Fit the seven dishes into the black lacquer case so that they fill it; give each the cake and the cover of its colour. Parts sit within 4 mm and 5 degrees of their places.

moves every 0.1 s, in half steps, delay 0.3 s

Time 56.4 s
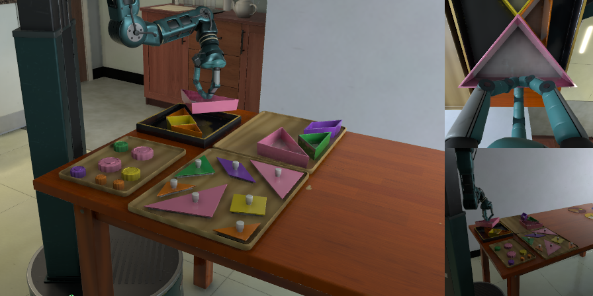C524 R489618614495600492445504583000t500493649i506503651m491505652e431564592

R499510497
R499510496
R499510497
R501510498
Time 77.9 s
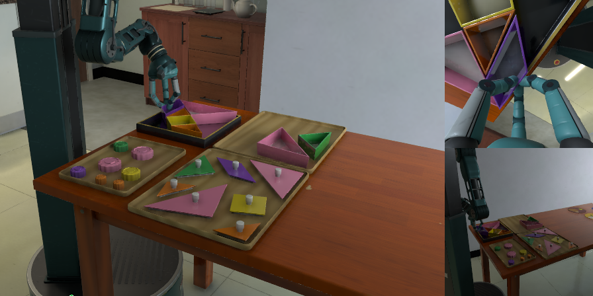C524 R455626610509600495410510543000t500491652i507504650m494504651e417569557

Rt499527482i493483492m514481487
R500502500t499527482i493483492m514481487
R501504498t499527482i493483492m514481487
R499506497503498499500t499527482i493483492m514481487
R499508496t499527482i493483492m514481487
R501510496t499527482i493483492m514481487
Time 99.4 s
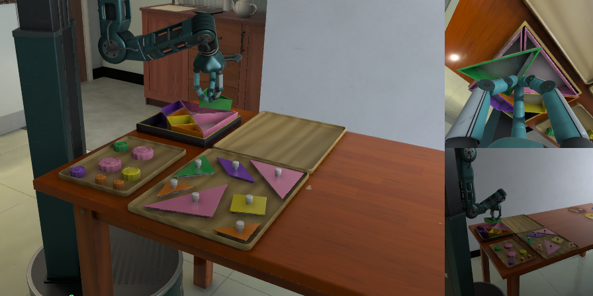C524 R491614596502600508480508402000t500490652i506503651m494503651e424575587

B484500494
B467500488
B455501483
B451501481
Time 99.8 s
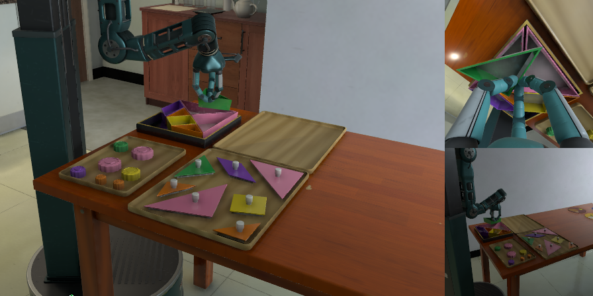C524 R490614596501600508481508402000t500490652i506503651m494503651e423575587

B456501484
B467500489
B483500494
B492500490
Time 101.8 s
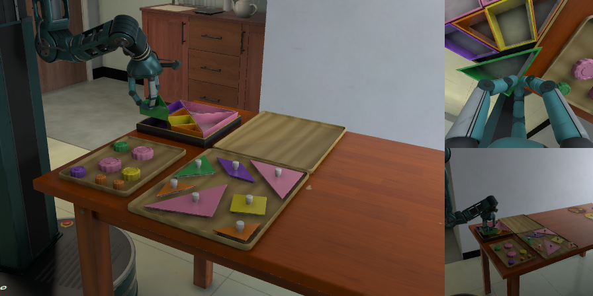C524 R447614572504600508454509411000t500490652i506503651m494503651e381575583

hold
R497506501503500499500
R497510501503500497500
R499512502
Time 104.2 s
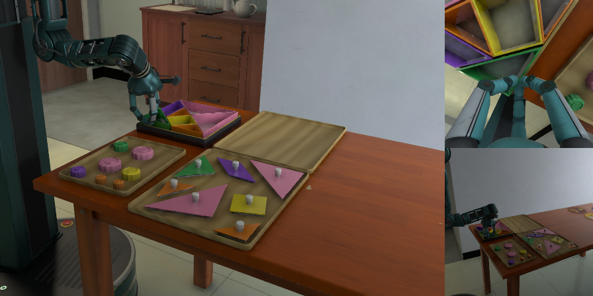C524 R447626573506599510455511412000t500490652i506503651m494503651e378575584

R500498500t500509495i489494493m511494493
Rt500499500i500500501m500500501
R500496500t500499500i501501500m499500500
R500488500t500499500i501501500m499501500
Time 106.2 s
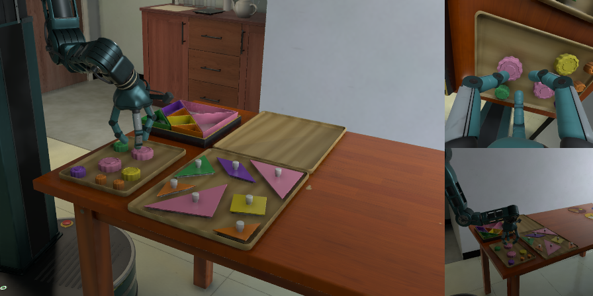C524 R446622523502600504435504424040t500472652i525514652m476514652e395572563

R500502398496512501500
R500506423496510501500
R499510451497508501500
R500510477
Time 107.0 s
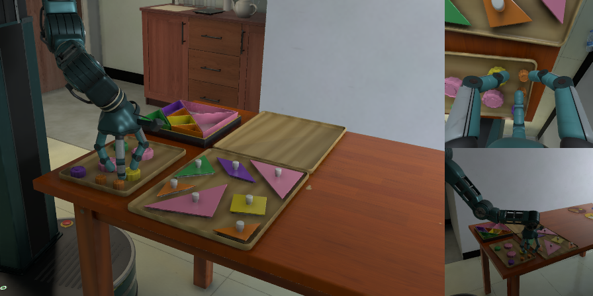C524 R445624489500600501424500435040t500472652i525514652m476514652e404558536

hold
hold
hold
R501500503
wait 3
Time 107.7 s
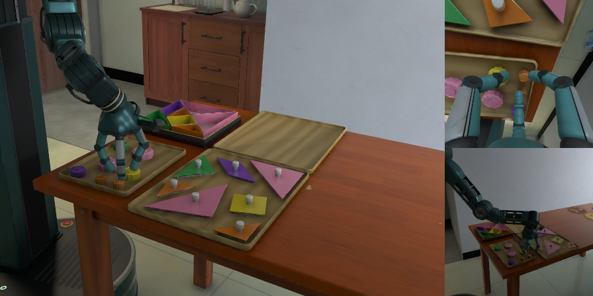C524 R445624489500600500424500435040t500472652i525514652m476514652e404558536

R501506498
R501512498
R501524498
R501532498
R500526500
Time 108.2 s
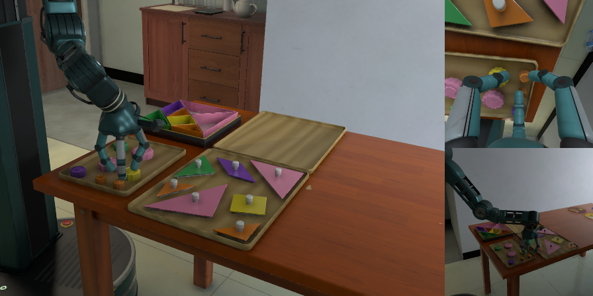C524 R445625489500600500424500435040t500472652i525514652m476514652e404558536

R500516500
hold
R500502500
hold
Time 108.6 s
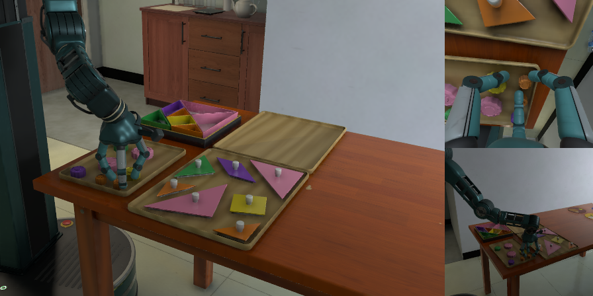C524 R446630489500600501424500435040t500472652i525514652m476514652e404557535

hold
Rt500502500i498499500m502499500
Rt500504500i496498500m504498500
Rt500504500
Rt500504500i496498500m504498500
Rt500504500i496498500m504498500
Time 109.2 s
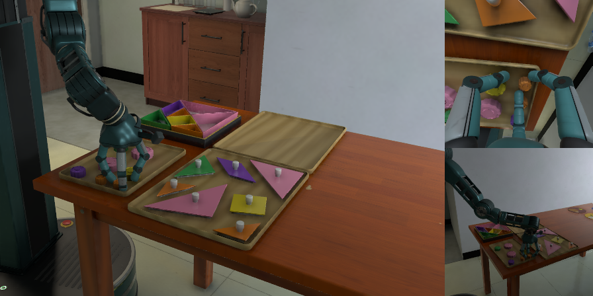C524 R446631489500600500424500435039t500472652i524514652m476514652e405557535

Rt500503499i496498498m504498498
Rt500501500i499499500m502499500
Rt500501500i497499499m503498499
Rt500503499i495497498m506497498
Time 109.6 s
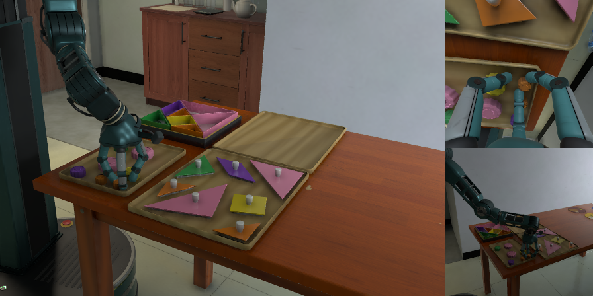C524 R446631489500600500424500435028t500478652i520511652m480511653e405557535

hold
R500498500i495497498
R500490500
R500482500
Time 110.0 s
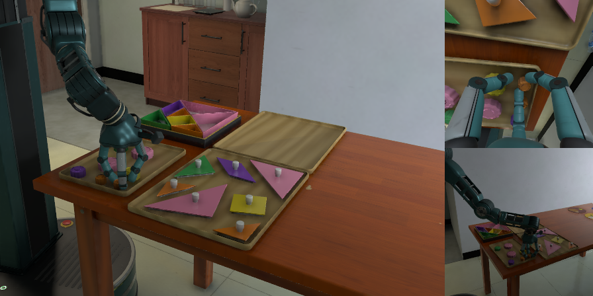C524 R446631489500600500424500435025t500480651i519511652m482510652e404557535

R500466500
R500454500
R501458503
R503472510
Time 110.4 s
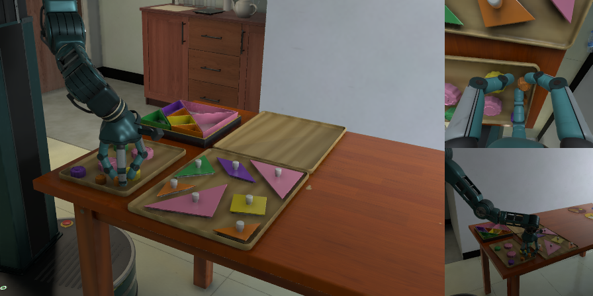C524 R446628489500600500424500435023t500481651i518510651m483510652e404557535

R508486531500502500500
R515494554500506500500
R519500583500510500500
R524500604500512500500
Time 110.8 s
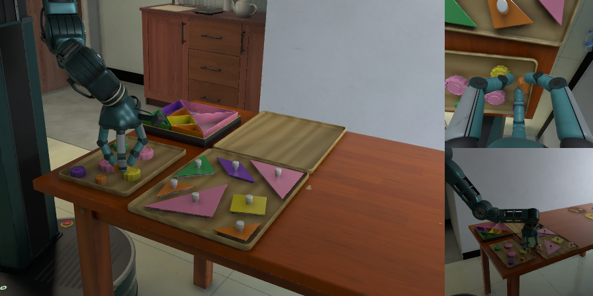C524 R446621490500600500424500435022t500481651i517510651m483510652e404559537

R527500614500514500500
R528500616500514500500
R528500616500512500500
R527500616500512500500
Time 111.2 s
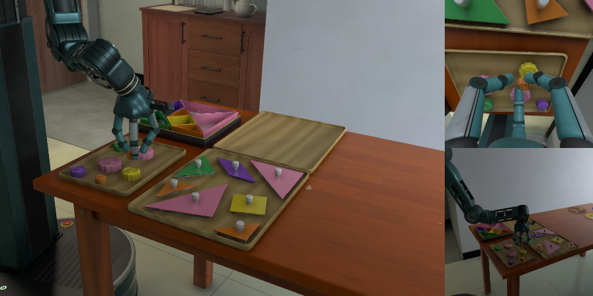C524 R451620509500600500419500441022t500481651i517510651m483510652e401567551

R528500616503514499500
R528500616503514499500
R527498616501514498500
R527498616500512500500
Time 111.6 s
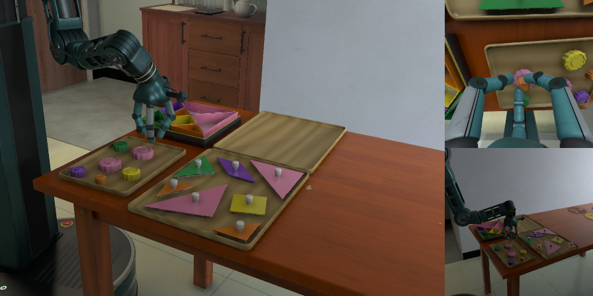C524 R457620534499600499414499449022t500481651i517510651m483510651e396573568

R528500616500512500500
R528500616503514499500
R528500616503514499500
R527498614501514498500
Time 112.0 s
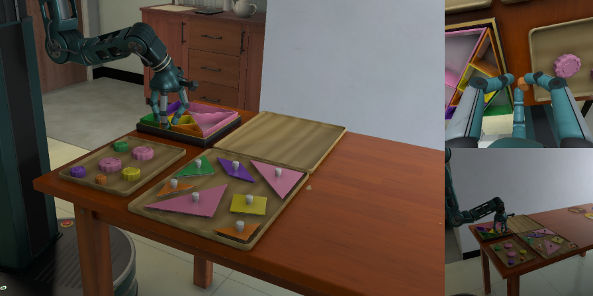C524 R464620559499600499409499458022t500481651i517510651m483510651e389575578

R523500602501512498500
R520500586503510499500
R514498556
R507498528502502501500
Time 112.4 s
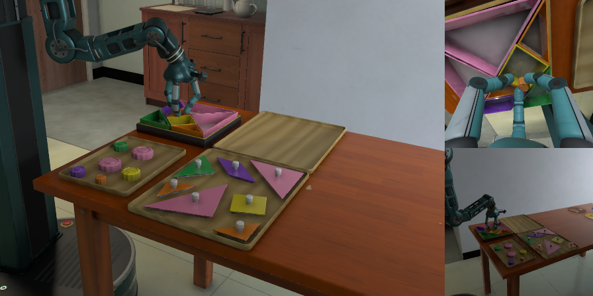C524 R470620584500600499406500467022t500481651i517510651m483510651e388575581

R501500509
R499500502
hold
hold
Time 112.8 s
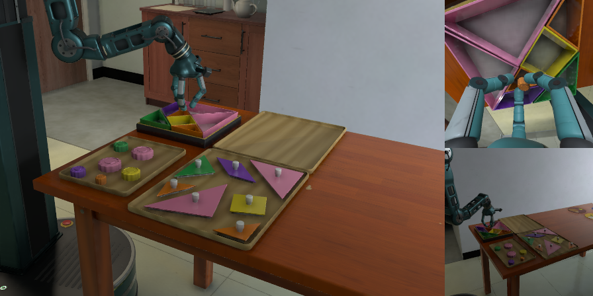C524 R473620594500600500404500471022t500481651i517510651m483510651e391574583

R500502500
R500506500
R498512499
R498516499
R500514500
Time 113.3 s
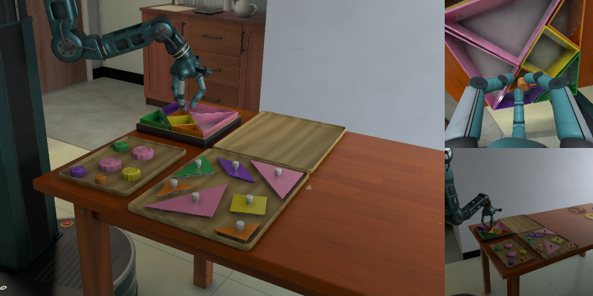C524 R473620594500600500404500471022t500481651i517510651m483510651e391574583

R500508500
hold
hold
hold
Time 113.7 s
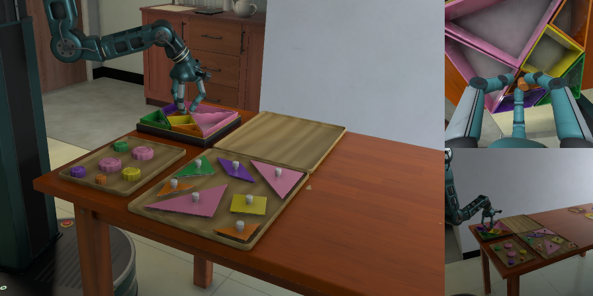C524 R472623594500600500404500471022t500481651i517510651m483510651e391575583

Rt500499500i498499499m502499499
R500498500t500495501i502501500m498501500
Rt500491502i507504501m493504501
R500494500t500490502i508505501m491505501
R500484500i507504501
R500478500t500497500
R500482500
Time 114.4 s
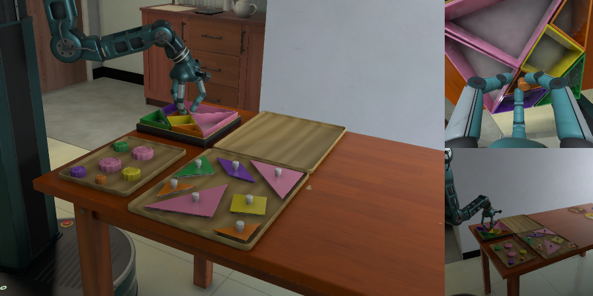C524 R472623594500600500404500471028t500477652i519511652m481511652e390575583

R500490500
R500494500
hold
hold
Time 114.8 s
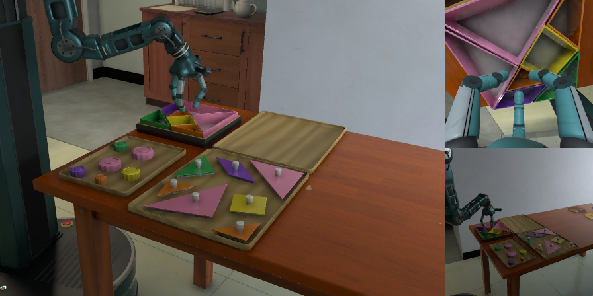C524 R472619594500600500404500471042t500471653i526515652m474515653e391574583

hold
R498502495500502500500t500494500i505503500m495503500
R490502486t500492500i506504500m494504500
R477502464500504500500
R461502442500506500500t500497500
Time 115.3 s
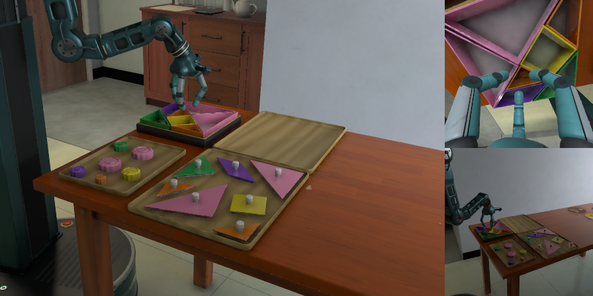C524 R472619594500600500404500471043t500471652i526515652m474515653e391574583

R449504422500510500500
R440506406500512500500
R436506401500512500500
R437506403497510501500
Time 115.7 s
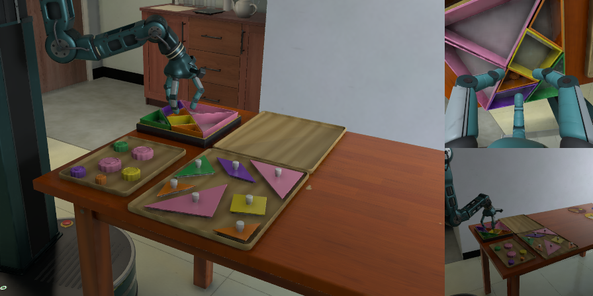C524 R469619589500600500404500473056t500463652i531518653m469518653e386575582

R437506403497510501500
R437506403497510501500
R440508406499510502500
R446510415499510502500
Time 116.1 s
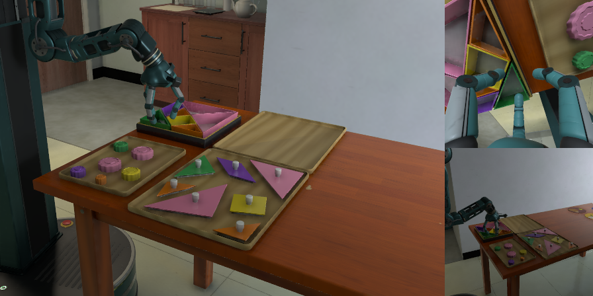C524 R456620569501600501402501481057t500463652i532518653m468518653e375575584

R459512436497508501500
R474512459497506501500
R488510479
R496508492
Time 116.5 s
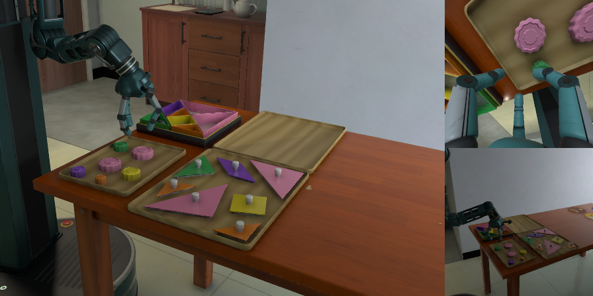C524 R441622547500600501401500489057t500463652i532518653m468518653e375574588

hold
hold
hold
R501504498
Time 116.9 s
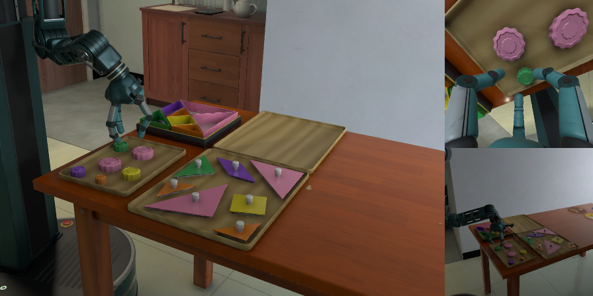C524 R437624541500600500400500492057t500463652i532518653m468518653e376575589

R501512498
R501524498
R499532497
R498528499
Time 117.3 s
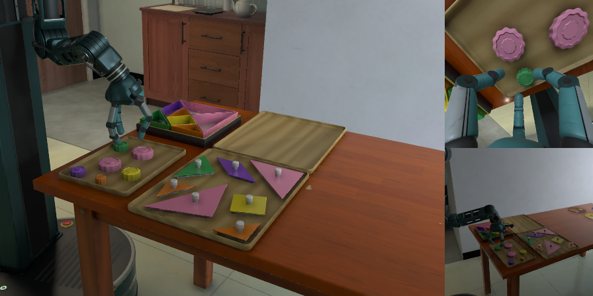C524 R437625541500600500400500492057t500463652i532518653m468518653e376575589

R500518500
hold
hold
hold
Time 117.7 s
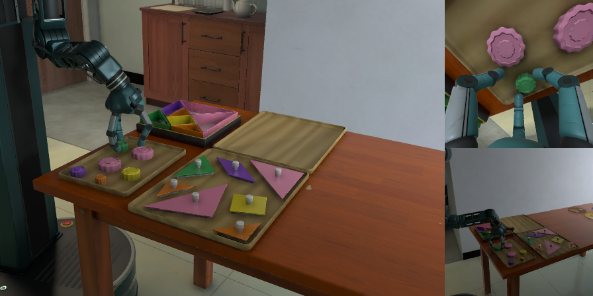C524 R437631541500600500400500492057t500463652i532518653m468518653e376574589

Rt500505500i496497500m505497500
hold
Rt500505500i495497500
Rt500502500i498499500m501499500
Rt500504499i495497498m505497498
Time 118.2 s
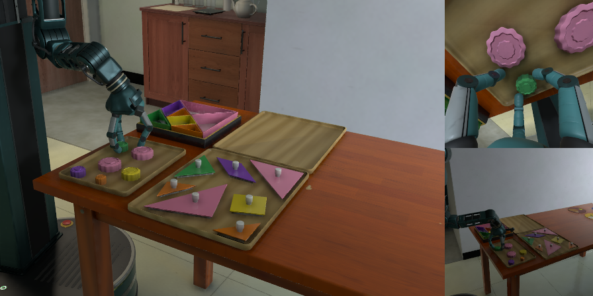C524 R437631541500600500400500492053t500465652i530518653m470517653e376574589

Rt500504499i494497498m506496498
Rt500504499
hold
Rm505497499
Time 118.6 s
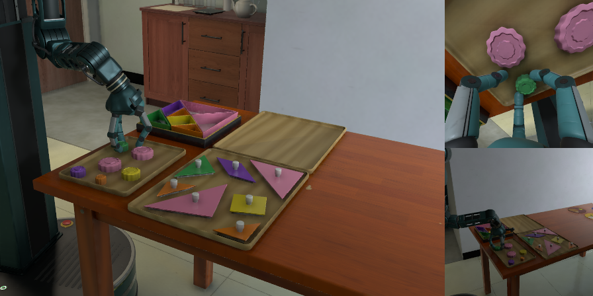C524 R437631541500600500400500492044t500470652i527515652m473515652e376574589

hold
R500496500
R500488500
R500472500
R500456500
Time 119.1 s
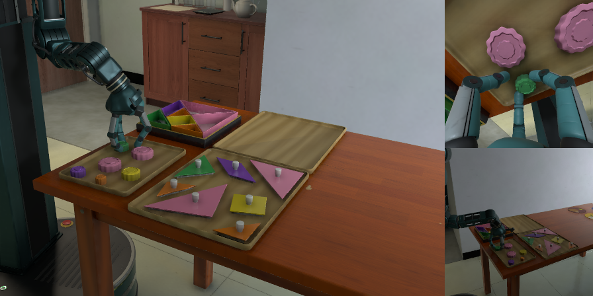C524 R437631541500600500400500492040t500473651i526515652m475514652e376574589

R499454502500498500500
R501464504t500498501i500500501m499501501
R508478518500498500500
R517490540500494500500i499500501
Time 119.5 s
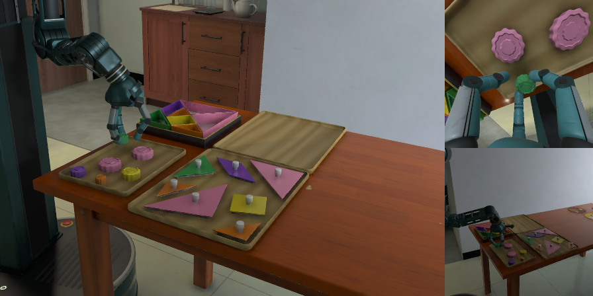C524 R437625541500600500400500492040t500473651i526515652m476514652e376575589

R527498567502490501500
R537500592500486500500
R543498607500484500500
R544498614501484498500m500500499
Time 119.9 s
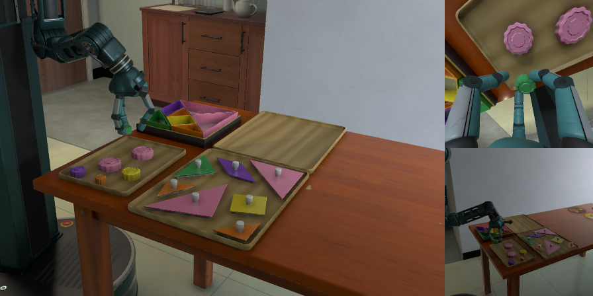C524 R439620545500600500401500489042t500471652i526515653m475515653e375574589

R541498606503486499500i498499499
R537500594503486499500
R529500568503490499500
R516500538m501499500
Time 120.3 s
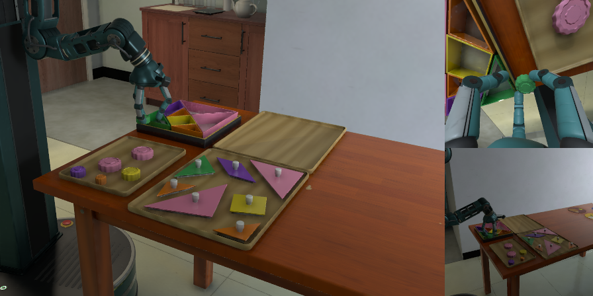C524 R448620567500600499402500478042t500471652i526515653m474515653e370574586

R507498517500498500500
Rm502499500
hold
hold
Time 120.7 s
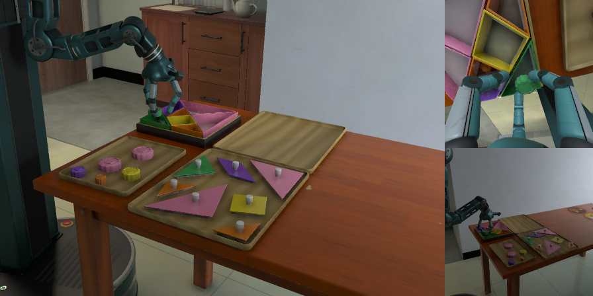C524 R454620582500600500404500472042t500471652i525514653m474515652e372574583

hold
R500504500m502499499
R500506500502500501500
R499512497
R499516497
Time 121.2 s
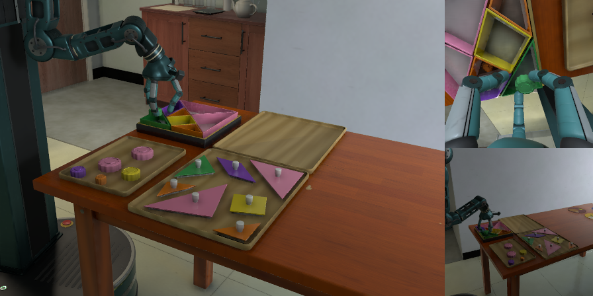C524 R454620582500600499404500471042t500471652i525514653m474515653e373575583

R500514500m502499500
R500508500
hold
hold
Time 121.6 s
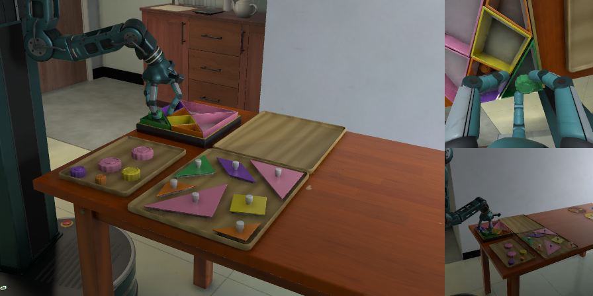C524 R454622582500600500404500471041t500471652i525514653m475515652e372574583

R500500500t500497500i502501499m499501499
R500498500t500490500i508504499m493504499
Rt500488500i509505499m491505499
R500494500t500493500i507504500m493504500
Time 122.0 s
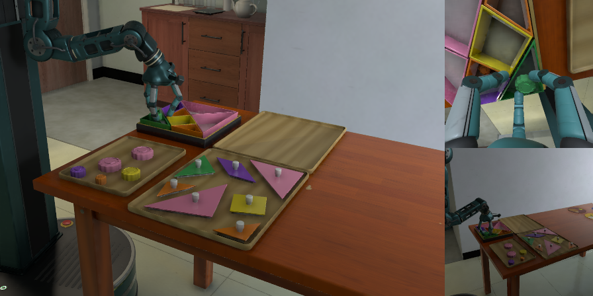C524 R454623582500600500404500471041t500471652i525515653m475514653e372574583

R500484500t500499500i503502501
R500478500i500500501
R500482500
R500490500
